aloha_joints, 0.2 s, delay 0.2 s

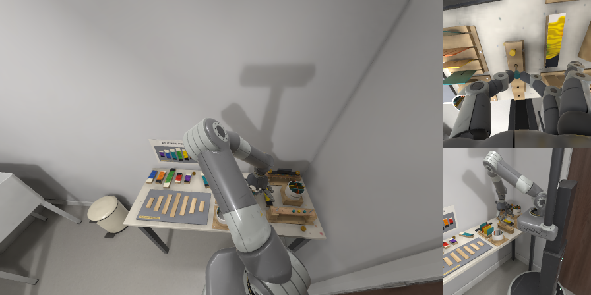R joints -34 50 -57 125 53 52 26, 474 -114 118, 0 -1 -100, -33 -94 1, 9, tips 0 -17 175, 30 106 172, 0 15 177, -30 109 169. Torso joints 867. Base. Camera 23 146 923, 73 -10 -67, -13 -99 0
[-0.586, 0.880, -0.995, 2.183, 0.923, 0.903, 0.460, 0.06, 0.000, -0.017, 0.175, 0.030, 0.106, 0.172, 0.000, 0.015, 0.177, -0.030, 0.109, 0.169, 0.867, 0.000, 0.000, 0.000]

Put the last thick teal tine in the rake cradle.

[-0.691, 0.770, -1.242, 2.218, 0.696, 1.068, 0.687, 0.00, 0.000, -0.011, 0.173, 0.030, 0.108, 0.170, 0.000, 0.004, 0.173, -0.030, 0.103, 0.173, 0.867, 0.000, 0.000, 0.000]
